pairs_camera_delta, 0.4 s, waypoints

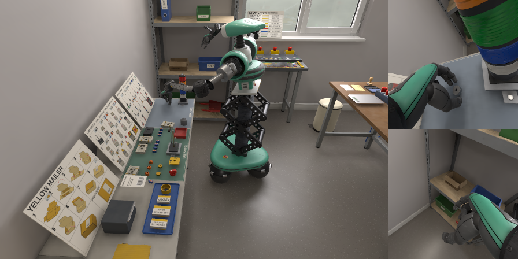R 87 -788 2333, -36 84 40, -31 -52 80, 43, tips 15 7 124, 15 86 126, 6 44 74, -10 40 66, -21 39 60. L -207 -227 2024, 2 84 55, 41 49 -77, 36, tips 15 -21 125, 24 -73 125, 6 -72 125, -10 -40 67, -21 -39 60. Base. Camera 942, -1 -84 -55

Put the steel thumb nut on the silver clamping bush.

R: position x=+0 y=+0 z=+0 rotation rx=+0.0 ry=+0.1 rz=+0.1 grip=-1 thumb thumb_x=+0 thumb_y=+0 thumb_z=+0 index index_x=+0 index_y=+0 index_z=+0 middle middle_x=+0 middle_y=+0 middle_z=+0 ring ring_x=+0 ring_y=+0 ring_z=+0 little little_x=+0 little_y=+0 little_z=+0 | L: position x=+0 y=+7 z=+5 rotation rx=+0.1 ry=-0.1 rz=+0.0 grip=+1 thumb thumb_x=+0 thumb_y=+0 thumb_z=+0 index index_x=+0 index_y=+0 index_z=+0 middle middle_x=+0 middle_y=+0 middle_z=+0 little little_x=+0 little_y=+0 little_z=-1
